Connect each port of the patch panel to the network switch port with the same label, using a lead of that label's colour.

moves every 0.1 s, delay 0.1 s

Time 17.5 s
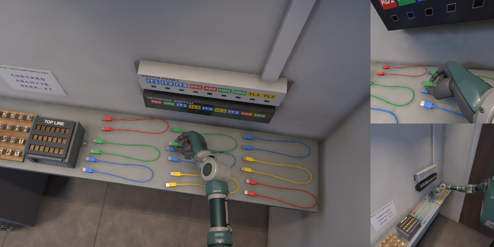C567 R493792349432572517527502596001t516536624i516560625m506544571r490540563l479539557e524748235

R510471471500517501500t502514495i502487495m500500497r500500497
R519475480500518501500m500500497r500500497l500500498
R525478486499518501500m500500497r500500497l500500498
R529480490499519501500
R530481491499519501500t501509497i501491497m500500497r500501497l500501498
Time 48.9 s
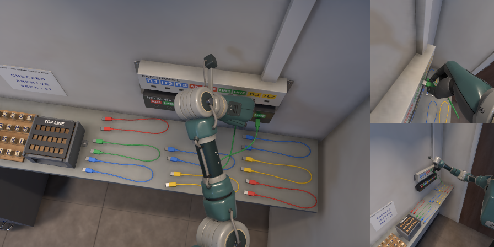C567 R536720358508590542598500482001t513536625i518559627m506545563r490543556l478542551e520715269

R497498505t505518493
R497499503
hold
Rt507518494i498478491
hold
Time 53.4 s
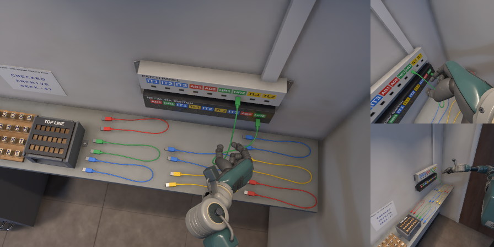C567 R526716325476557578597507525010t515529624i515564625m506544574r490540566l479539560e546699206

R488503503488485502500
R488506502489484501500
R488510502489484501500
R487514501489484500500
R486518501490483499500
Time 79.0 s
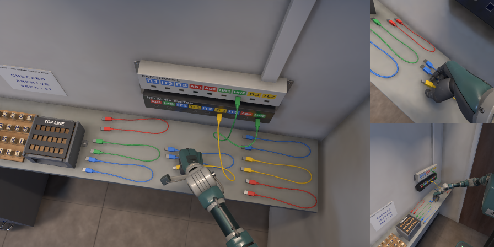C567 R496802335482598497489501599014t515526625i515567626m507544574r490540566l479540559e547741240

Rt500507500i500494500
Ri500493500
Rt500506500i500493500
Rt500505500i501493500
Rt500505500i501493500
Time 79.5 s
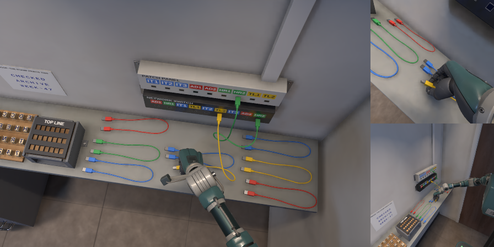C567 R496802335482598497489501599002t515534625i516558627m507544574r490540566l479540559e547741240

Rt500503499i501495498
Rt500505498i501493497m500500497r500500498l500500499
Rr500500497l500500497
R499500499t501505498i501495498m500500497r500500497
Rm500500497r500500497l500500498
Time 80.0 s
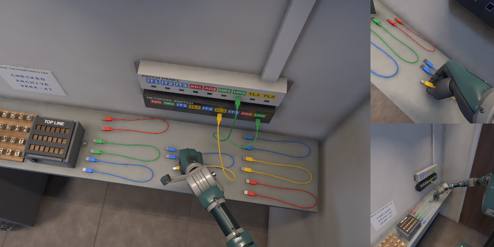C567 R496802335482598497489501599002t515534625i516557626m507544572r490540564l479540557e547741240

hold
hold
Rm500500499r500501499l500500499
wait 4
R499499499500500501500
R500500499499500507500
R502501499498500513500
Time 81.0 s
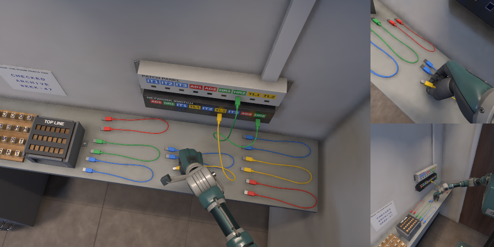C567 R496802335481598496489501599002t515533624i516557626m507544569r490541561l479540555e547741240

R503501499498501517500
R503501499498501518500
R502502500498500518500
R502502500498500517500
R502503499498501517500
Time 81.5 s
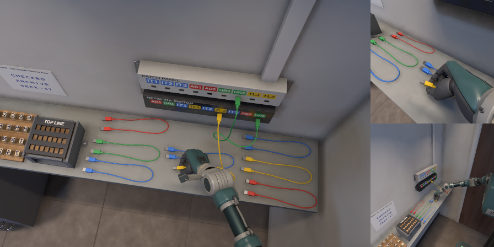C567 R497802335451587493489502599002t515534624i516557626m507544569r490541561l479540555e547742238

R501503499498501518500
R501503499498500518500
R501503499499500516500
R499502499499500510500
hold
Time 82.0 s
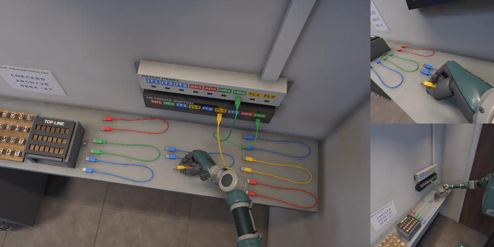C567 R498802335427568492490501599002t516534624i516557626m507544569r490541561l479540555e542749237

hold
Rt500507499i501493498m500500499r500501499
R497499498500500501500t500510497i501489496m500500497r500501498l500501499
R497485498t500511497r500500497l500501498
R498468498498501502500m500500497r499500497
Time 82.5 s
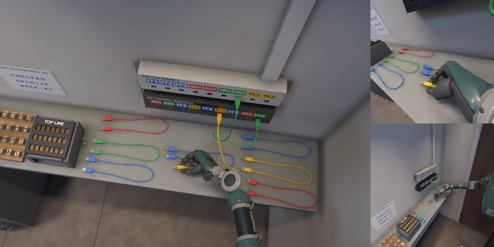C567 R497802335426567492490501599001t515534624i516556625m507544567r490542560l479540554e543748236

R501453498496503503500m500500497l500501498e520478496
R503448495493505505500e522474495
R506449493491507508500m500501498r500501498l500501498e521474492
R507452492489509510500
R508455491487510510500
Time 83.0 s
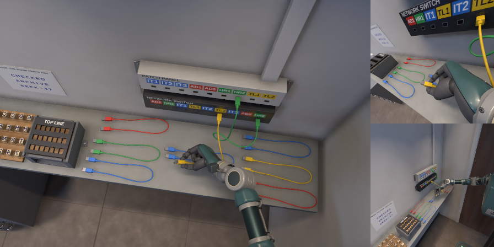C567 R499777333420559492499512599001t515534624i516556625m507545563r490542557l478542551e554735232

R508456491487511510500
R508457491488511510500
R508457491488510510500
R508457490487510510500
R508457490487510510500
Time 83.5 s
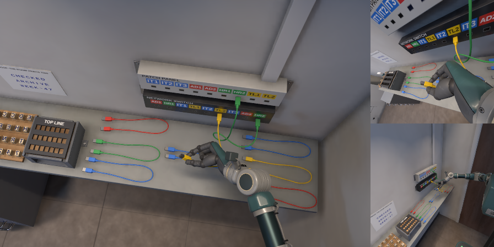C567 R504754329409542497514536592002t515534624i516556625m507545563r490542556l478542551e562723225

R508457491488511510500
R508457491488511510500
R508458490488510510500
R508459490487510510500
R511464492487510510500
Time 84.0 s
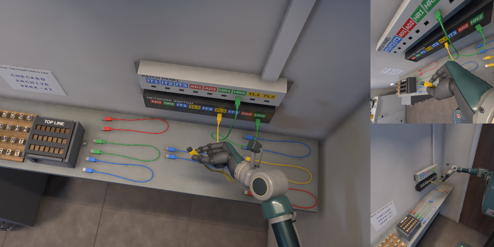C567 R509731325404525508522559578002t514534624i516556625m507545563r490542556l478542551e566712219

R514469494488510511500
R519476495488511510500
R522482496488511510500
R525487498488510510500e502490493
R528492499488510510500
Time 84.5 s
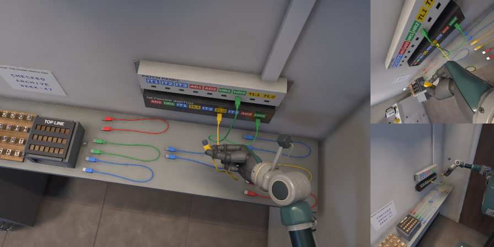C567 R519716323403511524523579557002t514534624i516556625m507545563r490542556l478542551e567706215

R530497500488510510500
R532501501487510510500
R533502502487510510500
R533502503488511510500
R532503505488511509500
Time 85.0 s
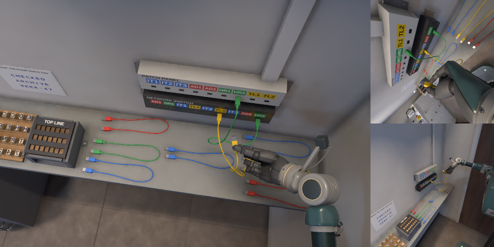C567 R537716325409500541515593533002t514534624i516556625m507545563r490542556l478542551e567705214

R531504508488511509500
R528506516488510510500
R523507524488510509500
R515508531490509508500
R508508535492507506500
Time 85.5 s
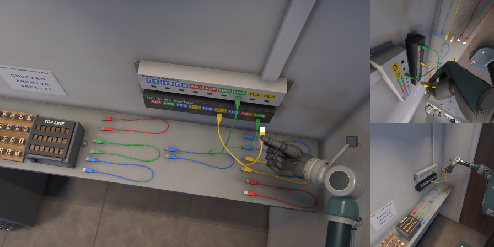C567 R553719334418497558502600509002t514534624i516556625m507545563r490542556l478542551e565709227

R504509536493506505500
R503507534494506504500
R501504520497504503500t503511497r500501500
hold
R499499498
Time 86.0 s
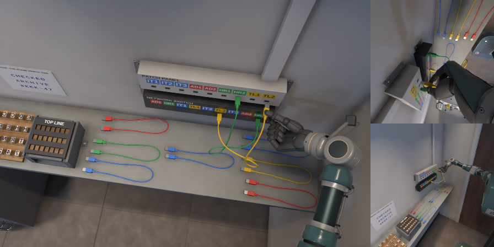C567 R556723350424496565494600499002t515534624i516556625m507545563r490543556l478542551e559711242

hold
hold
hold
R500499503496499498500
R501498506493498496500
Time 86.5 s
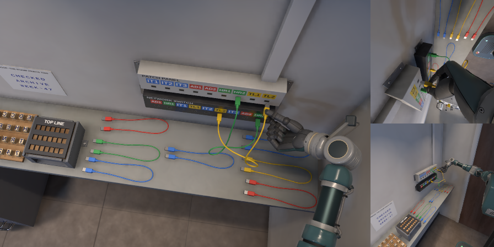C567 R556723350424497565495600499002t515534624i516556625m507545563r490543556l478542551e559710244

R500498506495499497500
R498499503
R497499500
R495499500
R493499501
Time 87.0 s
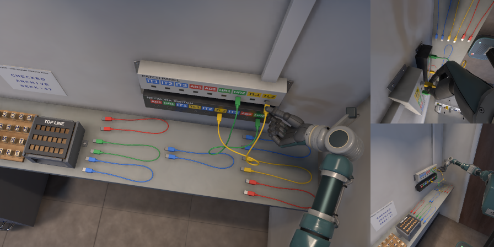C567 R556723353423503564498600493002t515534624i516556625m507545563r490543556l478542551e557708248

R493499501
R497499500
R501499499
R503499498
R502499499
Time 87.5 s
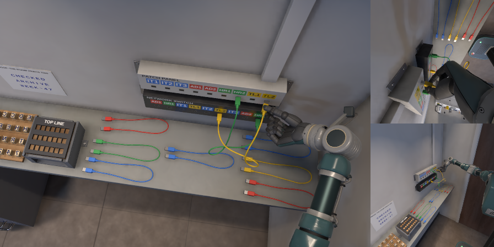C567 R556723353423503564498600493002t515534624i516556625m507545563r490543556l478542551e557708249

R499499500
R496499500
R496499501
hold
hold
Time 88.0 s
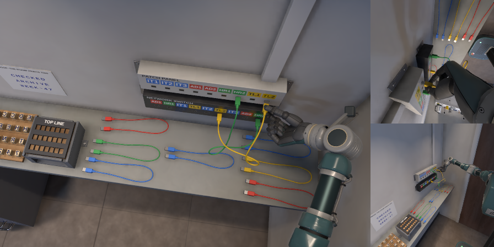C567 R556723354423503564498600493001t515534624i516556625m507545563r490543556l478542551e556708249

hold
hold
R500499501t503515495i503485494
R501499502t503517494i503483493
R501499503i503482493
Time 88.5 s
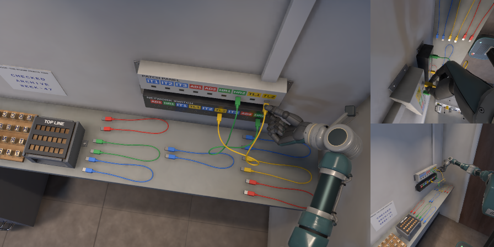C567 R556723354423503564498600493001t514535624i516556625m507545563r490543556l478542551e556707251

R499499503
hold
R498499502
hold
hold
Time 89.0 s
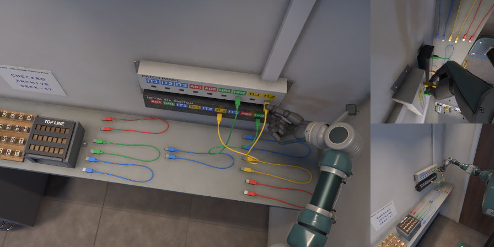C567 R557723355423503564498600493001t514535624i516557626m507545563r490543556l478542551e555707252

hold
R498498499500507499500e509499487
R498497498499514499500
R497498496499517500500
R496498497499518500500
R496498497499518500500
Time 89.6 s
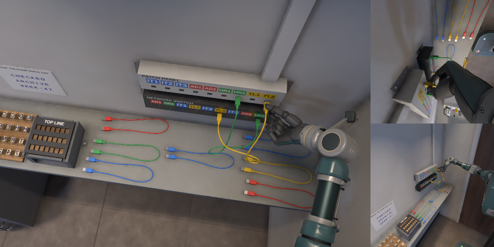C567 R556723355436505577497600492000t514536624i516557626m507545563r490543556l478542551e561708240

R496498497499517500500
R497498498499517500500
R497498498499518499500
R496498498499518499500
R495498498500516500500
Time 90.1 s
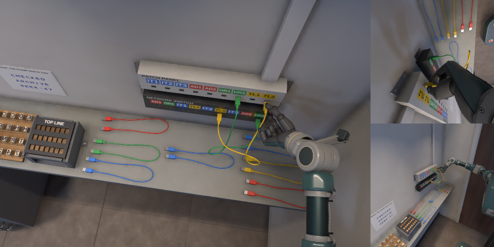C567 R556723354464508593496599490001t514535624i516557626m507545563r490543556l478542551e564706231

R497498499500510500500
R499498501
R499498502
R500498502
hold
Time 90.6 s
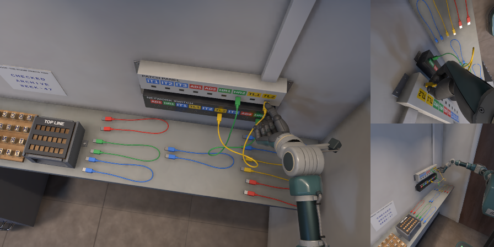C567 R556722355475508597495599490000t514536624i516557626m507545563r490543556l478542551e564706230

hold
R500499504t503519493i504478491
R501500505500500500500t504524490i505473487
R501500506t505525490
R501500508i505472487
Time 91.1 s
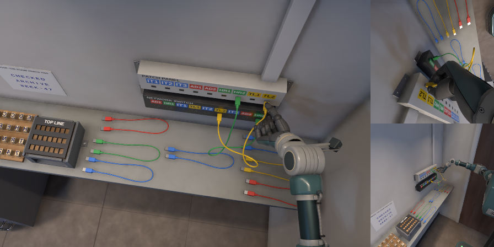C567 R556723355475508596494599490000t512537623i516557626m507545563r490543556l478542551e564706231

R500500509
R500500510t506525490
R500500512
R500500512i506471486
R500500510
